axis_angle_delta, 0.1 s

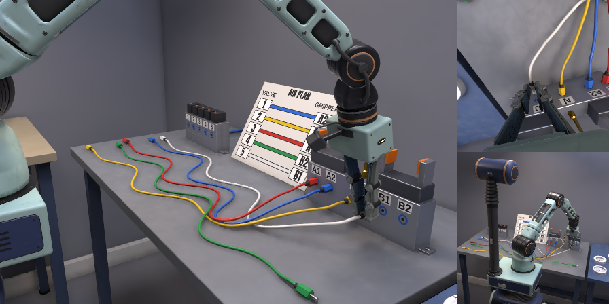R 626 -222 77, 25 1 -97, 3 100 1, 15. Base. Camera 17 -694 422, 52 80 -31, 84 -54 0

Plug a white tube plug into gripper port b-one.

position: 0.8 0.0 -0.5; rotation: -0.38 -0.22 0.90 0.8; gripper: 0.0
